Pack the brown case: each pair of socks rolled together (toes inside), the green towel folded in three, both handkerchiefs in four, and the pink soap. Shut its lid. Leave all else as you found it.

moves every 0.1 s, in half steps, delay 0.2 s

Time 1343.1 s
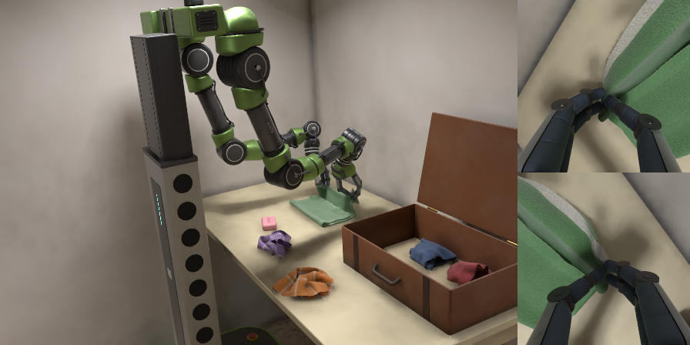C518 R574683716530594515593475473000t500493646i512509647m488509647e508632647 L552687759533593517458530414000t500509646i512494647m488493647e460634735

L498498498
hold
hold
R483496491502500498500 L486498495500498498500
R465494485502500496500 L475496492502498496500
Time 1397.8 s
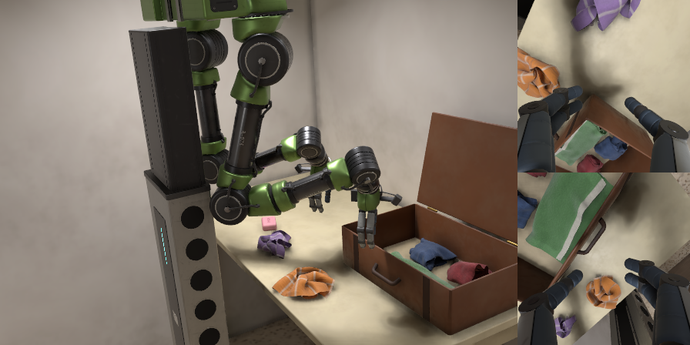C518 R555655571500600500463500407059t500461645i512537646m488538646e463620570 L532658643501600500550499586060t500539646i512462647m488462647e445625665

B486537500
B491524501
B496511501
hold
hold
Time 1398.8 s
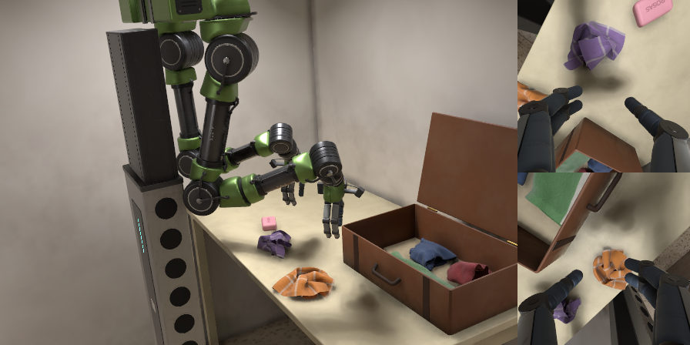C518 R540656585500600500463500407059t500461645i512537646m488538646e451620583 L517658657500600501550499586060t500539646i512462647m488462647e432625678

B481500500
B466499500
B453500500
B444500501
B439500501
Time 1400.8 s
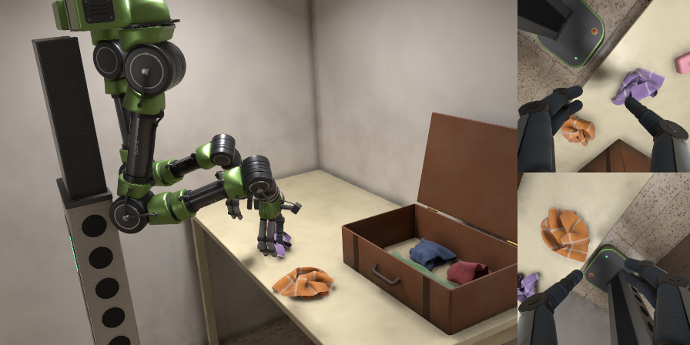C518 R497655565501600500464501407057t500462645i512536646m488537646e407620562 L473658637501600501549499587057t500538646i512463647m488463647e388625657

R529512541501456486500t500503500i500497500m500497500 L502512522504462480500t500496500i500504500m500504500
R527512540501456484500t500504500i500496500m500496500 L500510522504462480500t500495499i500504499m500504499
R525512540503456484500t500501500i500499500m500499500 L502510522504462478500t500490497i500508498m500508498
R527512540503456484500t500507498i500494499m500494499 L502510522504462478500t500499500i500501500m500501500
R527514542503454484500t500501500i500498500m500498500 L504512522504462478500t500494499i500504500m500505500
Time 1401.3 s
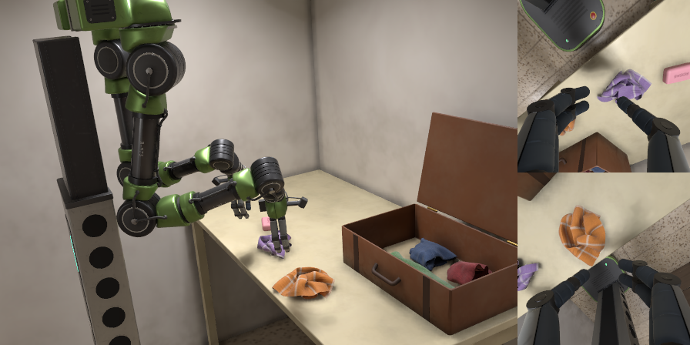C518 R503658573510600502493503400039t500472645i512528646m488528646e412622559 L474660642514599504525492596038t500527645i512473646m488473646e386625659

R529512543501454486500t500505499i500496499m500496499 L504512522502462480500t500504502i500499502m500499502
R529512541501454486500t500498502i500501501m500501501 L504512522502462480500i500499501m500499501
R525512540499456486500t500498501 L502512522502464480500
R513514539493456485500 L498510522495466484500
R497516540487458487500 L494510520487468487500
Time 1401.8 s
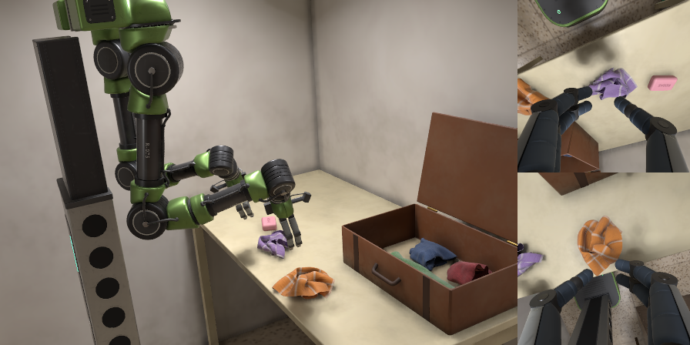C518 R510661583519598509529503404032t500475645i512525646m488525646e420624556 L476663647527595512495489599033t500525645i512475647m488475647e385625659

R487518541481458486500 L493510517479470490500
R481518541479458488500 L493510515475472490500
R479518540477458488500 L493510515475472492500
R479518538477458488500 L493510515475472492500
R479518538477458486500 L491510515475472492500
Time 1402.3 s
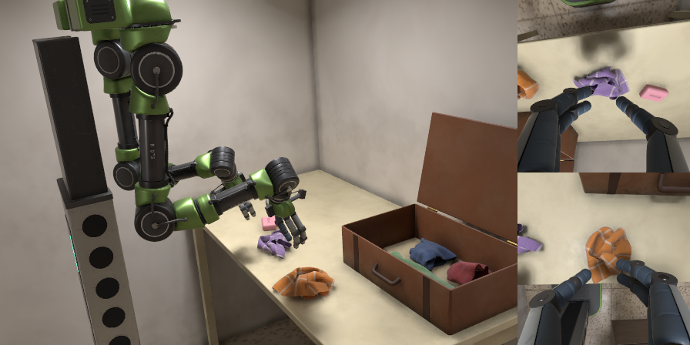C518 R509665591526596505555490417035t500474645i512526647m488526647e422624554 L475665651533594509472501596034t500526646i512475647m488475647e382625660

R481518539477458486500 L491510515475472490500
R479518538477458486500 L491510515475474490500
R479518538477458488500 L493510515475474492500
R479518538475458488500 L493512515475474492500
R481518539475458488500 L493510515475472492500
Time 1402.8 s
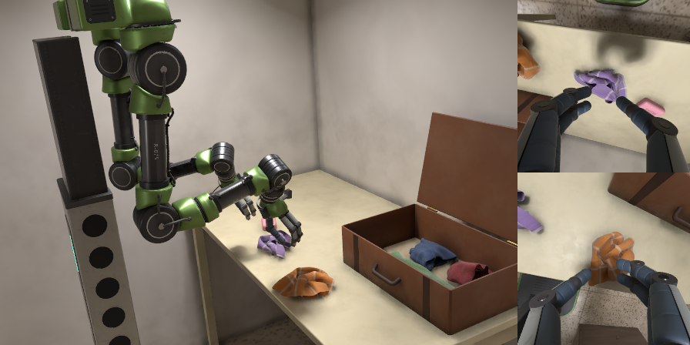C518 R506669599535594498575471440035t500474645i512526647m488526647e424624550 L474667654538592499455520587034t500526646i512475647m488475647e377624660

R481518539477458488500 L493510515475472490500
R479518538477458488500 L493510515475472490500
R479518538477458488500 L491512515475472492500
R479518538479458488500 L491512513477472492500
R479520532485458487500 L491512511479472492500
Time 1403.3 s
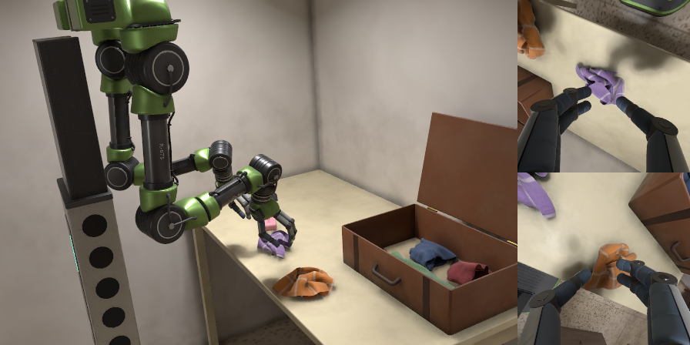C518 R502672606543590494585458468035t500474645i512526647m488526647e427624549 L473670657544589491442536574034t500526646i512475647m488475647e374624659

R480520526493458489500 L491510507483472493500
R478522520499456490500 L494510505485472493500
R478520518503456492500 L494510503487472493500
R478522518503456492500 L492510503486472495500
R478522518503456492500 L492510503484472495500
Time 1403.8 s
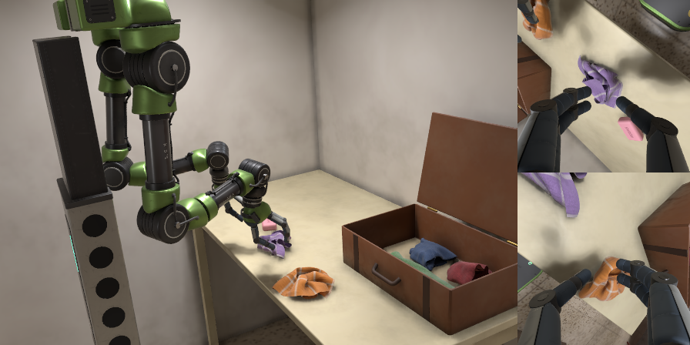C518 R498677613552585501585448501035t500474645i512526647m488526647e427624547 L472672659552585488431550553034t500526646i512475647m488475647e369623657

R480522518503456490500 L492510505484470495500
R480520520503456490500 L494510503485470493500
R480520518503456490500 L492512503487470493500
R480520518503456492500 L492512503487472493500
R480522518503456492500 L492510503486472495500
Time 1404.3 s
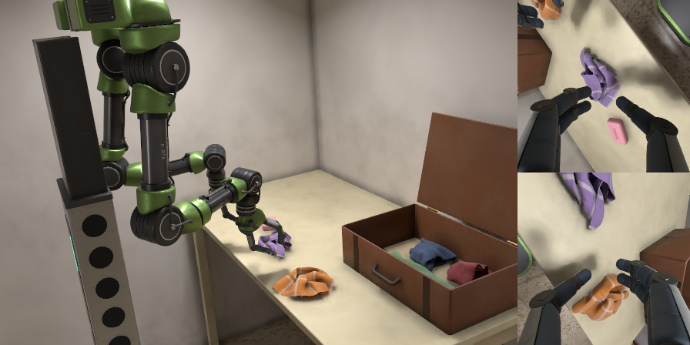C518 R494681617554582520578442525035t500474645i512526647m488526647e425623542 L471674660558581491425557532034t500526646i512475647m488475647e366622656

R480522518503456492500 L494510503486472495500
R480522518503456492500 L494510503486472495500
R480520518503458492500 L494510503486472495500
R487514513502470494500 L496506502490480495500
R491508507 L496504502
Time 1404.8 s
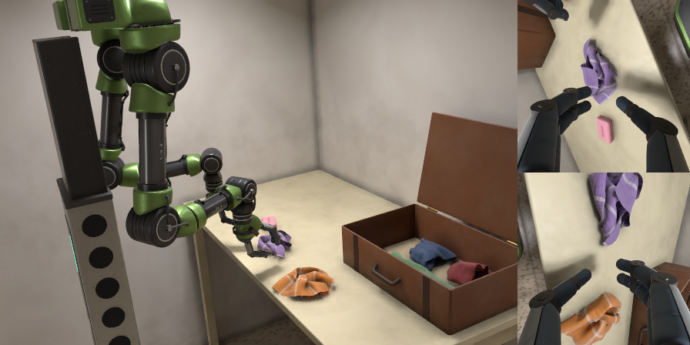C518 R490686622550578537563438546035t500474645i512526647m488526647e423622539 L470677661562578496423562511034t500526646i512475647m488475647e362621655

hold
hold
hold
hold
hold
L500498498
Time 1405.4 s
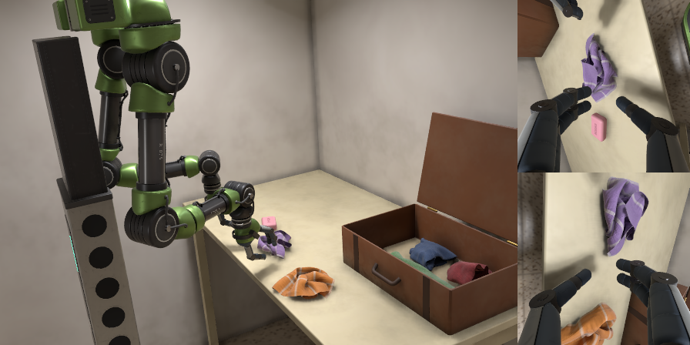C518 R489687623547577543557436552035t500474645i512526647m488526647e423622539 L470677661564577497423564504034t500526646i512475647m488475647e362621655

R500500498
L502500498
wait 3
R507506509503510506500
R515514515505520510500
R520522524509528517500
R522524526508532519500
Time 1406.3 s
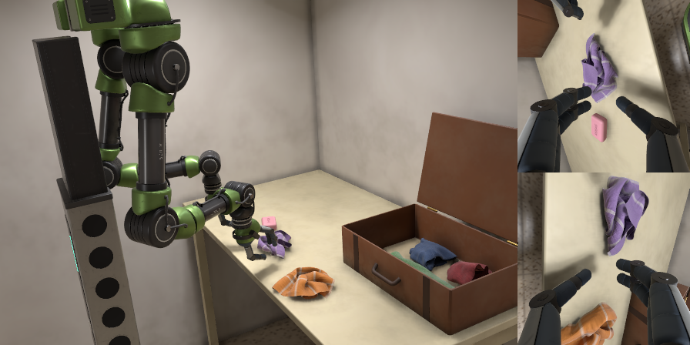C518 R490688624547577542559437550035t500474645i512526647m488526647e424623540 L470677661564577497423564504034t500526646i512475647m488475647e362621655

R524524526508532519500
R524524526508532519500
R524524524508532519500
R522524524509530517500 L498498498
R522516522507522513500
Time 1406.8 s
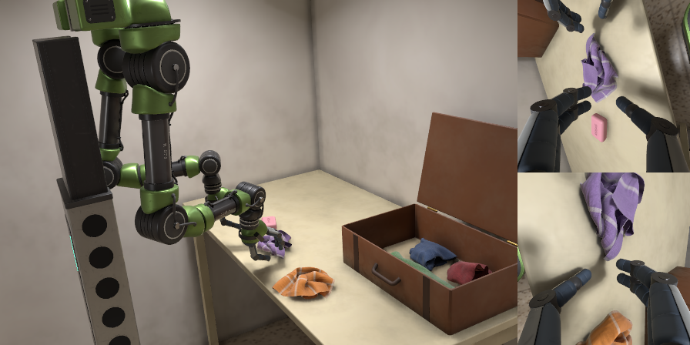C518 R494693629546581537576443531035t500474645i512526647m488526647e429624549 L470678661564577497423564504034t500526646i512475647m488475647e362621655

R521508518
R519502514
R519500514
R519500514
R517500513
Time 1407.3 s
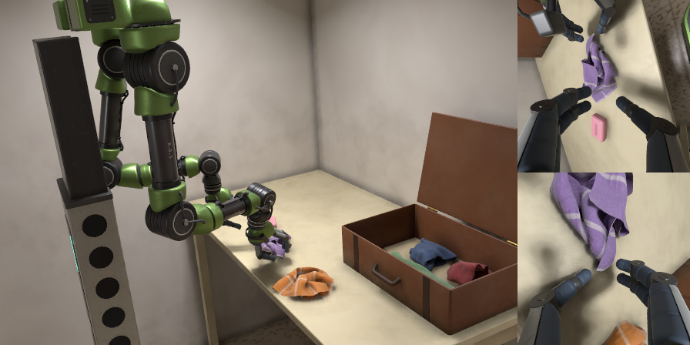C518 R499696633544583534583448520035t500474645i512526647m488526647e433625553 L470677661564577497423564504034t500526646i512475647m488475647e362621655

R517496511
R513494509
R512494505
R512492505
R512492505
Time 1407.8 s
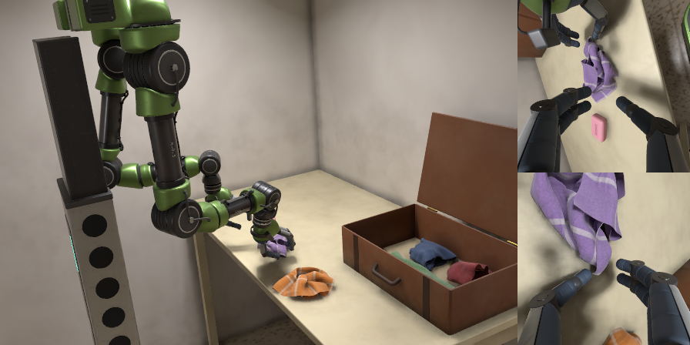C518 R502696636544583534583448520035t500474645i512526647m488526647e436625557 L470677661564577497423564504034t500526646i512475647m488475647e362621655

R510492505
R506494502
hold
hold
hold
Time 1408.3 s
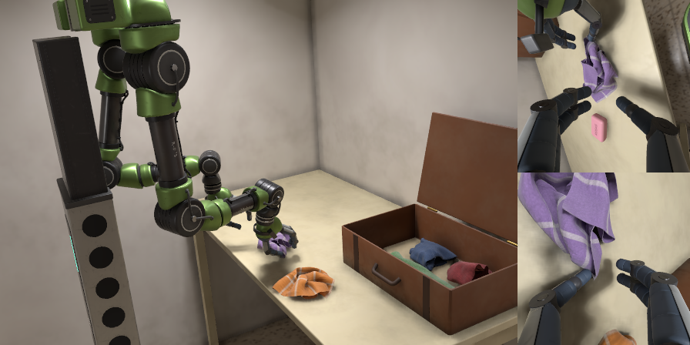C518 R505694637544583534583448520035t500474645i512526647m488526647e437625558 L470677661564577497423564504034t500526646i512475647m488475647e362621655

R496500498
R494502498
R492504495
R492506495
R493506493
R493506493
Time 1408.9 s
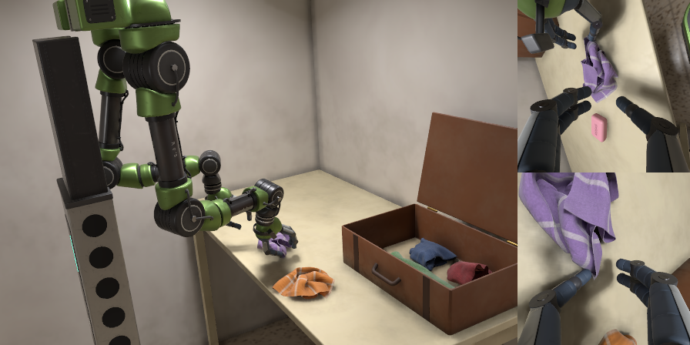C518 R504695636544583534583448520035t500474645i512526647m488526647e437625558 L470677661564577497423564504034t500526646i512475647m488475647e362621655

hold
hold
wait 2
R496500500t500505500i500495500m500495500
hold
R494500500t500505500i500495500m500495500
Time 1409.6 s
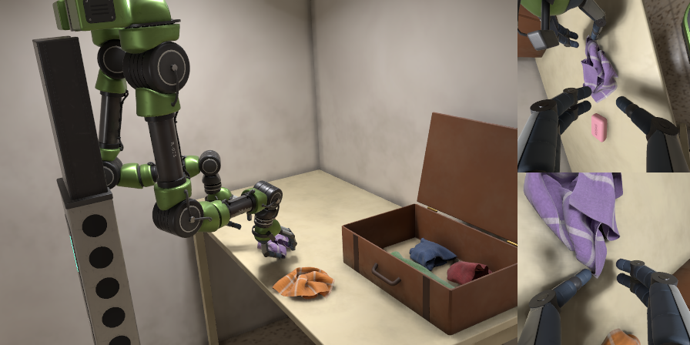C518 R503696636544583534583448520035t500474645i512526647m488526647e436625557 L470677661564577497423564504034t500526646i512475647m488475647e362621655

Rt500505500i500495500m500495500
R496500500t500505500i500495500m500495500
R496500500t500505500i500495500m500495500
R494500500t500505500i500495500m500495500
Rt500505500i500495500m500495500
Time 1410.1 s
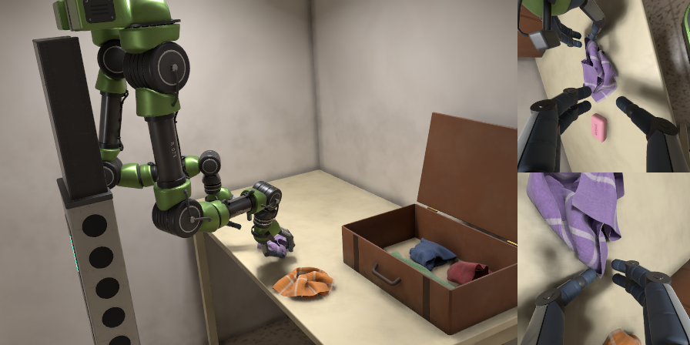C518 R503696636544583534583448520019t500482645i512518647m488518647e436625557 L470677661564577497423564504034t500526646i512475647m488475647e362621655

R494500500t500505500i500495500m500494500
Rt500505500i500494500m500494500
Rt500505500i500494500m500494500
R496500498t500505500i500494500m500494500
R494500498t500505500i500494500m500494500
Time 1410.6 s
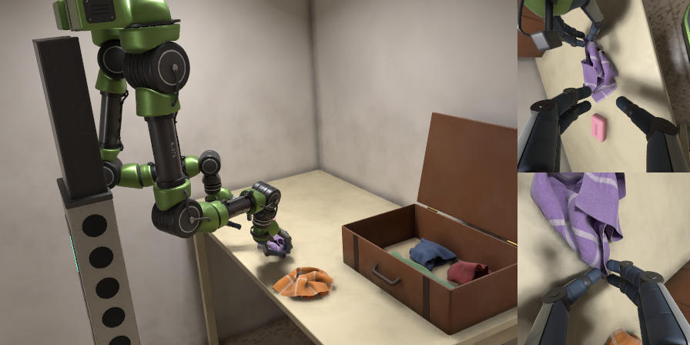C518 R502696636544583534583448520005t500489645i512511647m488511647e436625556 L470677661564577497423564504034t500526646i512475647m488475647e362621655

Rt500505500i500494500m500494500
R494500500t500505500i500494500m500494500
Rt500505498i500495498m500495498
Rt500513494i500489495m500489495
Rt500519490i500484492m500484492
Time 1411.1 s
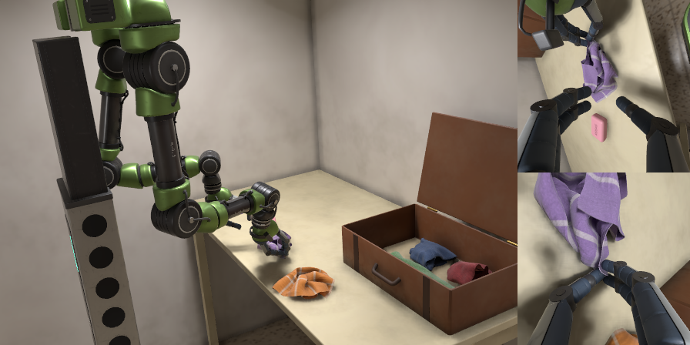C518 R501697636544583534583448520000t500493647i512505648m488505649e435625556 L470677661564577497423564504034t500526646i512475647m488475647e362621655

Rt500521489i500483492m500483492
R498500498t500520489
Ri500484492m500484492
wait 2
R500496498498488498500 L504502496500502500500
R500492498497478494500 L511504493500506502500
R502488496497468492500 L517506489500508502500
R502486496497464492500 L519506488500510504500
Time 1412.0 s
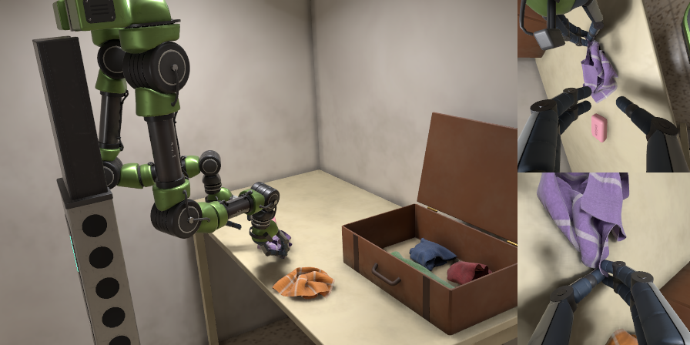C518 R501696635543583536581447525000t500494646i512504648m488503648e435625556 L471678661564577497423564505034t500526646i512475647m488475647e363621655

R502486496495462492500 L519508486500510504500
R500486496495462492500 L519508486500510502500
R502486496495464492500 L519508488502508502500
R502486496497464492500 L517508487502508502500
R502486494497464492500 L519506488502510504500
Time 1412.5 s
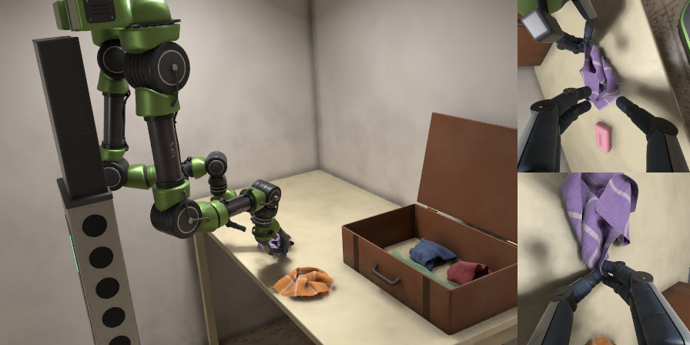C518 R502694635538582543570444544000t500495646i512504647m488504648e435625556 L474679658562578493422562509034t500526646i512475647m488475647e367622656

R502486496497464492500 L517506487500510504500
R502486496495462492500 L519506488500510504500
R502486496495462492500 L519506488500510502500
R502486496495462492500 L519508488500510502500
R502486496495464492500 L519508488502508502500
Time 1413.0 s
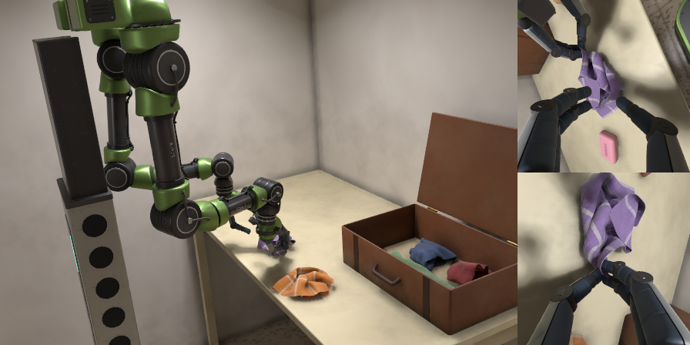C518 R502691635530581550551442563000t500495646i512503647m488504648e435625556 L479681656559580489422560515034t500526646i512475647m488475647e373624657

R502486496495464492500 L517508487502508502500
R500488496497466492500 L515506487502508502500
R500490496499474494500 L511504489500506502500
L506502495
hold
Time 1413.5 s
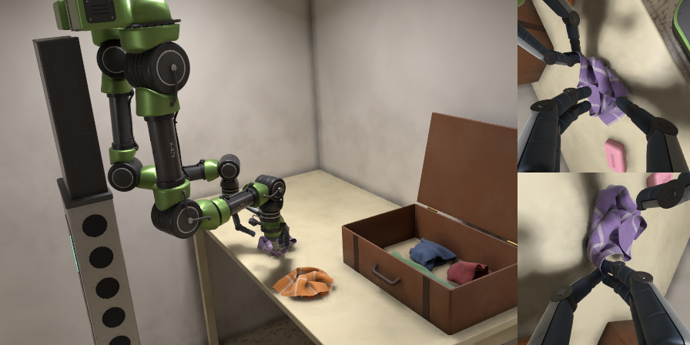C518 R503689634521581555531441575000t500495646i512503647m488504648e435625556 L483683654557581486422559520034t500526646i512475647m488475647e378624657

hold
hold
R500478502502500498500 L490494505500500498500
R504456502504500498500 L481488510499500494500
R506438504506500497500 L473484514499500492500
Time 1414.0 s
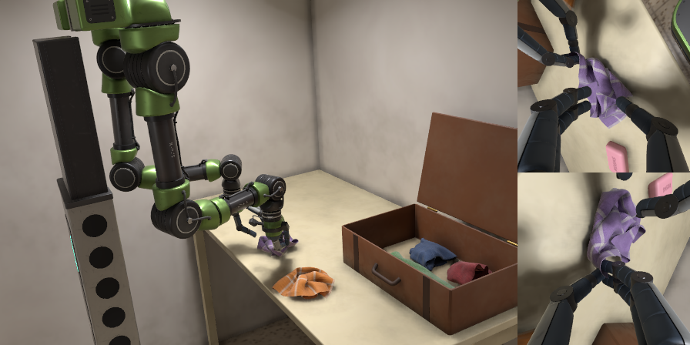C518 R503688634521581555529441576000t500495646i512503647m488504648e435625556 L483683654557581485422559520034t500526646i512475647m488475647e379625657

R508432505508500497500 L469482515497500492500
R508432503508500497500 L470482518497500490500
R508432503510500497500 L470482518497500490500
R508432503510500497500 L470484518499500490500
R508432505510500497500 L470482518499500490500
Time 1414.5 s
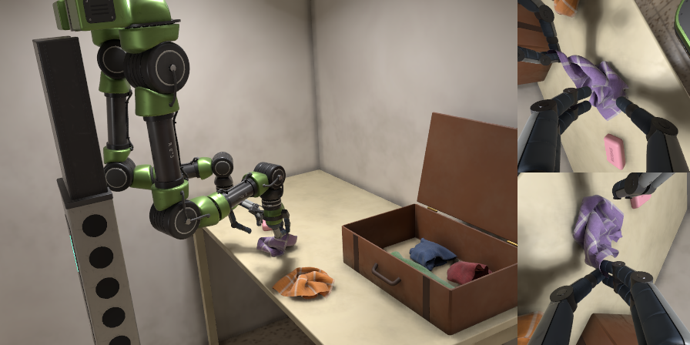C518 R504675635522577559527437572000t500495646i512503647m488504648e434625555 L477680657561577484425564519034t500526646i512475647m488475647e370623656

R510430503510500495500 L473488516499500492500
R514428503510500495500 L479490514497500492500
R516426501512500495500 L483496515497500492500
R518426501514500495500 L483496513499500490500
R516426501514500495500 L483498513499500490500
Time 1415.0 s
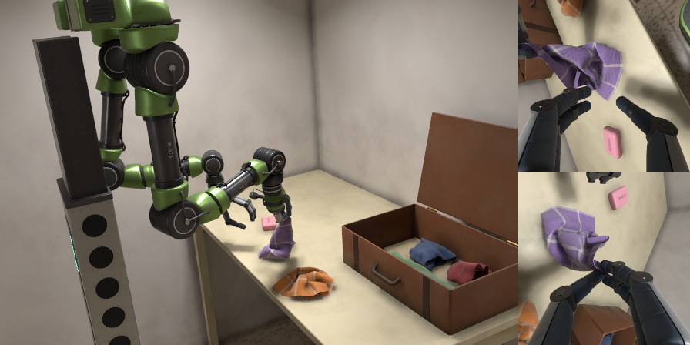C518 R507662636524573564526431568000t500495646i512503647m488504648e434625555 L473677660566573483429568518034t500526646i512475647m488475647e364622654

R518426499515500493500 L483496513499500490500
R516426499515500493500 L483496513497500490500
R518426501515500493500 L485496513497500490500
R518428501514500495500 L485498513497500490500
R516432501512500495500 L485498513499500492500
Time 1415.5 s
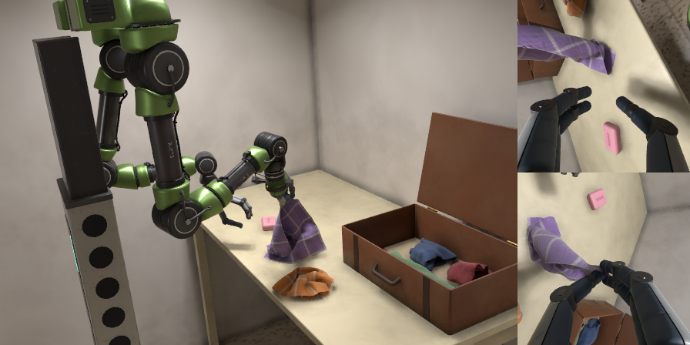C518 R510647636527565571523424561000t500495646i512503647m488504648e435625556 L470677663571568481434573517034t500526646i512475647m488475647e359620650

R512450501 L489498509499500494500
hold
hold
hold
R498498498502500500500
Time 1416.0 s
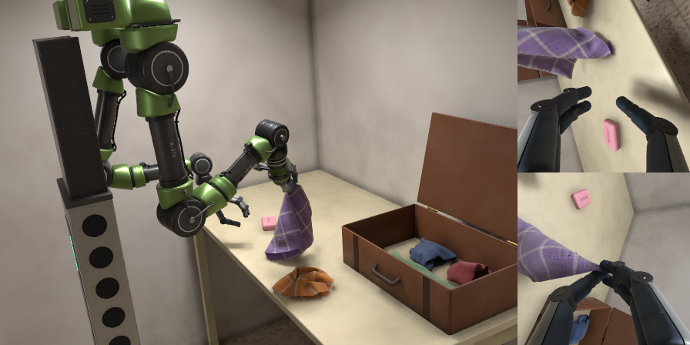C518 R513636637528560575521420556000t500495646i512503647m488504648e438625559 L468676665574565480437576517034t500526646i512475647m488475647e356619647

hold
hold
hold
hold
hold
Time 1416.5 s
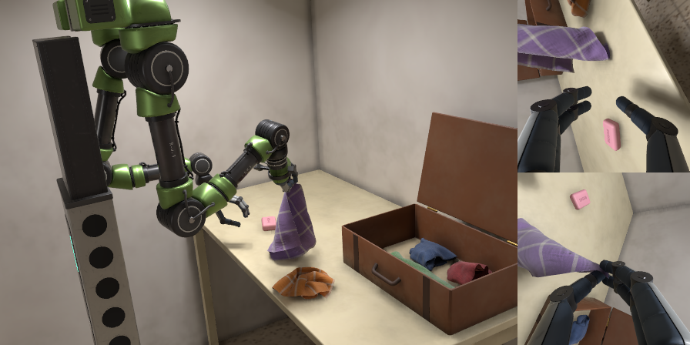C518 R513636637528559576521419555000t500495646i512503647m488504648e438625558 L468676665574565480437576516034t500526646i512475647m488475647e356619647

hold
hold
hold
hold
hold
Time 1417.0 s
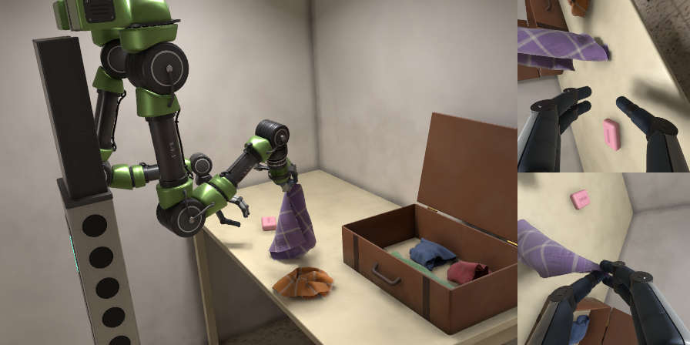C518 R513636637528559576521419555000t500495646i512503647m488504648e438625558 L468676665574565480437576516034t500526646i512475647m488475647e356619647

hold
hold
hold
hold
hold
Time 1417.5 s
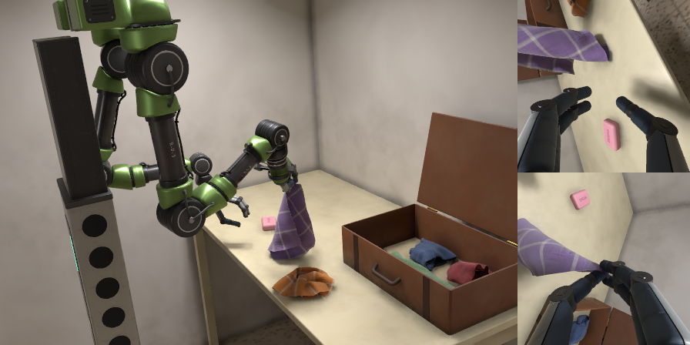C518 R513636637528559576521419555000t500495646i512503647m488504648e438625558 L468676665574565480437576516034t500526646i512475647m488475647e356619647

hold
hold
hold
hold
hold
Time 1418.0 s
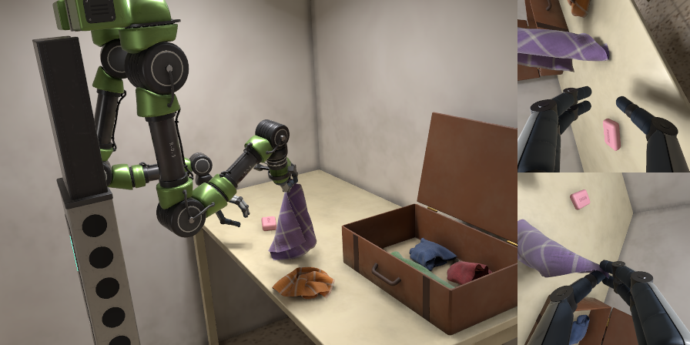C518 R513636637528559576521419555000t500495646i512503647m488504648e438625558 L468676665574565480437576516034t500526646i512475647m488475647e356619647

hold
hold
hold
hold
hold
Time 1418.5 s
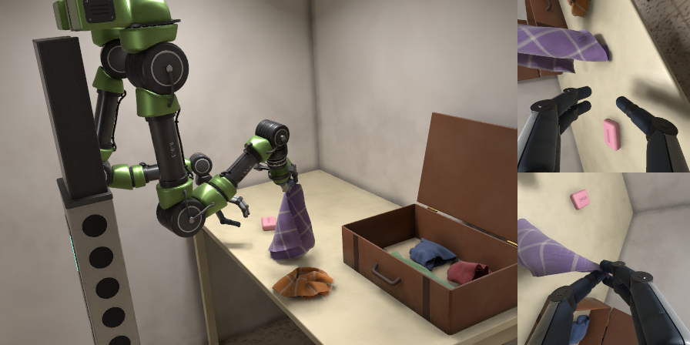C518 R513636637528559576521419555000t500495646i512503647m488504648e438625558 L468676665574565480437576516034t500526646i512475647m488475647e356619647

hold
hold
hold
hold
hold
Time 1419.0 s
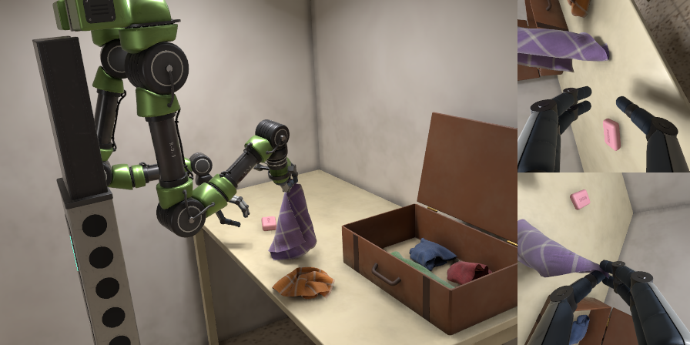C518 R513636637528559576521419555000t500495646i512503647m488504648e438625558 L468676665574565480437576516034t500526646i512475647m488475647e356619647

hold
hold
hold
hold
hold
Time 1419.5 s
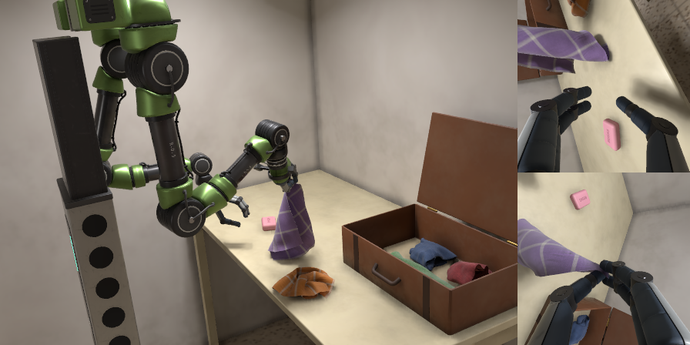C518 R513636637528559576521419555000t500495646i512503647m488504648e438625558 L468676665574565480437576516034t500526646i512475647m488475647e356619647

hold
hold
hold
hold
hold
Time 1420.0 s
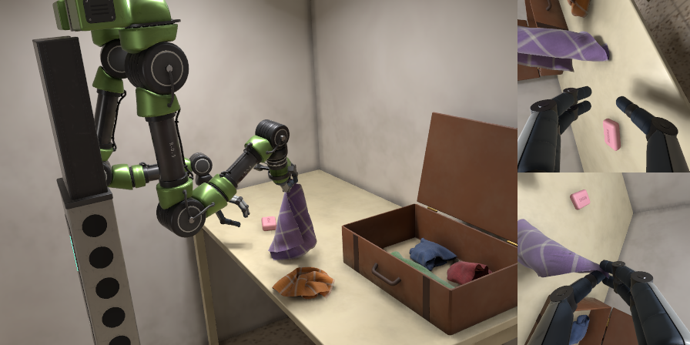C518 R513636637528559576521419555000t500495646i512503647m488504648e438625558 L468676665574565480437576516034t500526646i512475647m488475647e356619647

hold
hold
hold
hold
hold
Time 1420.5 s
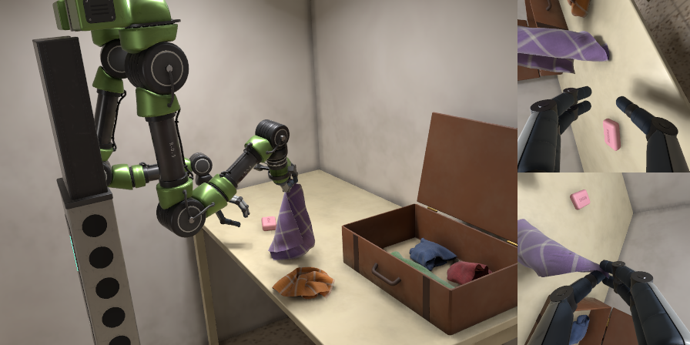C518 R513636637528559576521419555000t500495646i512503647m488504648e438625558 L468676665574565480437576516034t500526646i512475647m488475647e356619647

hold
hold
hold
hold
hold
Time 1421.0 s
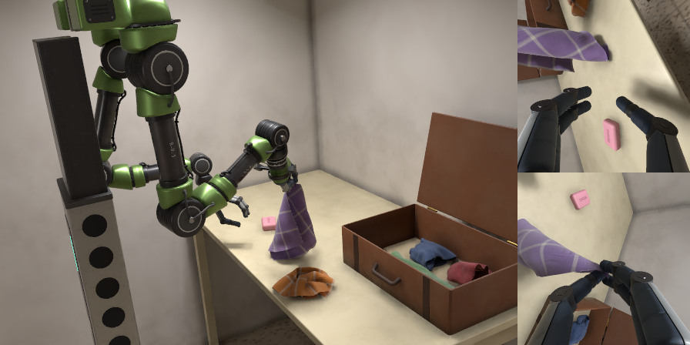C518 R513636637528559576521419555000t500495646i512503647m488504648e438625558 L468676665574565480437576516034t500526646i512475647m488475647e356619647

L510498497510510495500t500503500i500497500m500497500
L522500496521520492500
L533500495527530488500i500498500
L537500493529532488500
L537498493531534487500
L537498493531532487500
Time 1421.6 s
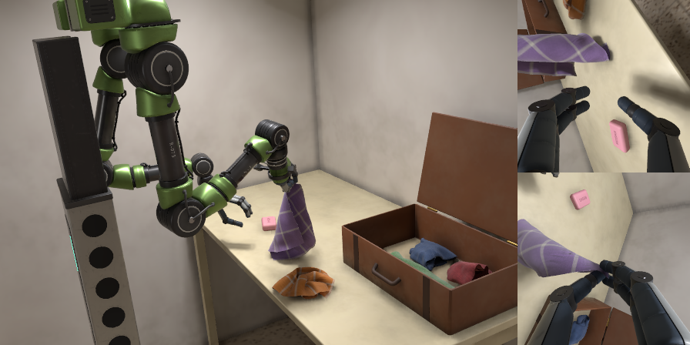C518 R513636637528559576521419555000t500495646i512503647m488504648e438625558 L472676664574564479443576531040t500529646i512472647m488472647e358619649

L537500493531534487500
L537500493531532487500
L537500495531532487500
L537498495531532487500
L537498495531534487500
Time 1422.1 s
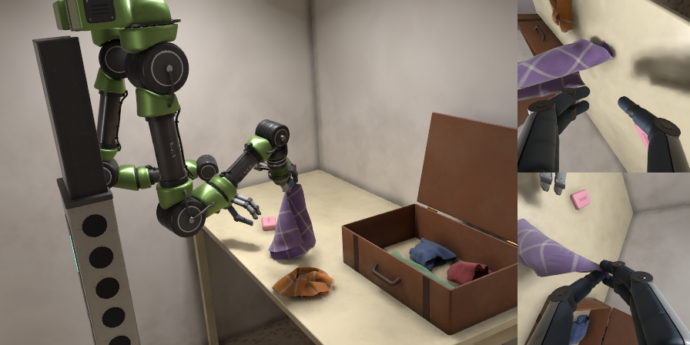C518 R513636637528559576521419555000t500495646i512503647m488504648e438625558 L479676663574562476459572556040t500529646i512472647m488472647e360620652

L537500493531534487500
L537500493531532487500
L537498493531532487500
L537500493531532489500
L537498493531534487500
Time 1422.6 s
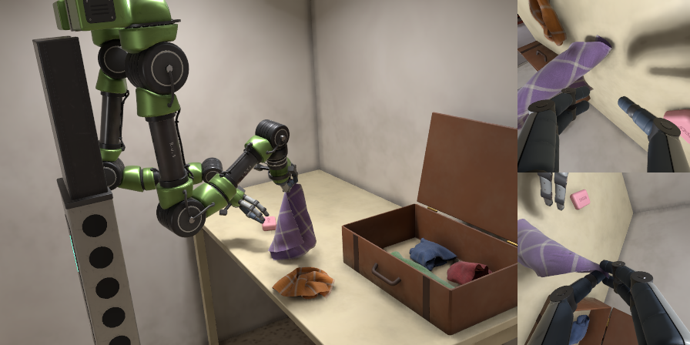C518 R513636637528559576521419555000t500495646i512503647m488504648e438625558 L487677662574561472481559578040t500529646i512472647m488472647e364622654

L537498495531532487500
L537498495531532487500
L537500495531532487500
L537500493531534487500
L537500493531534487500
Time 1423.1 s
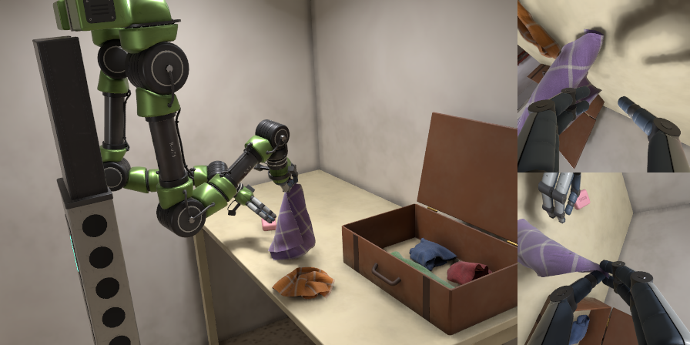C518 R513636637528559576521419555000t500495646i512503647m488504648e438625558 L496677661572562468507539592040t500529646i512472647m488472647e369623656

L537498493531532487500
L537498495531532487500
L537498495531532487500
L537498495531532489500
L537498495529532488500
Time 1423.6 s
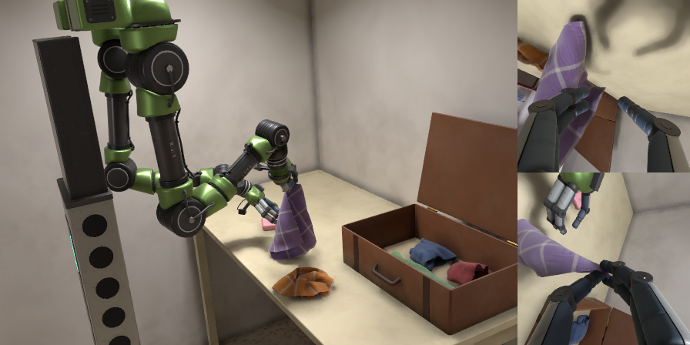C518 R513636637528559576521419555000t500495646i512503647m488504648e438625558 L503677660570563465530519594040t500529646i512472647m488472647e373624656

L524500496521522492500
hold
hold
hold
hold
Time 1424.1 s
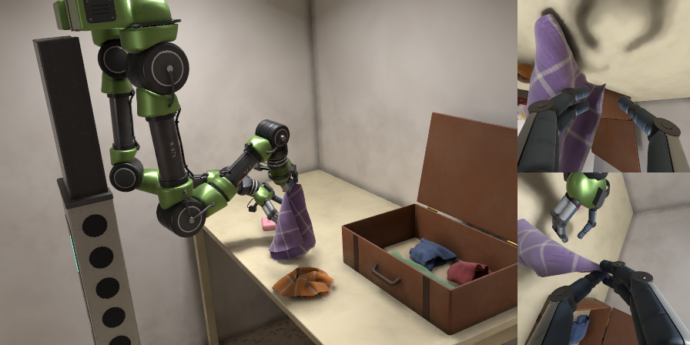C518 R513636637528559576521419555000t500495646i512503647m488504648e438625558 L509677659567564464547500588040t500529646i512472647m488472647e378624656

L509506493
L521512488
L530518482
L534520481
L532520481500502500500
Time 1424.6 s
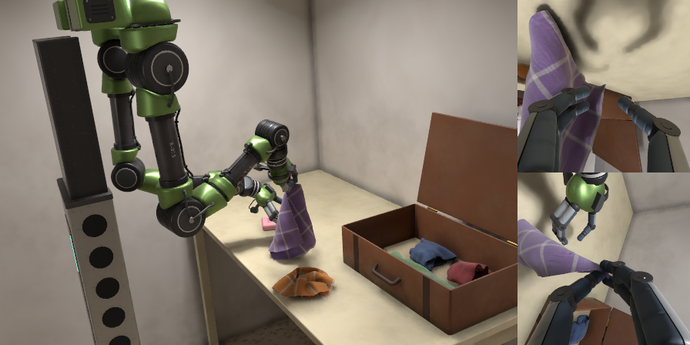C518 R513636637528559576521419555000t500495646i512503647m488504648e438625558 L511678658567564464548500588040t500529646i512472647m488472647e380625656

L534518481
L532520481
L534520481
L532522481
L532518483
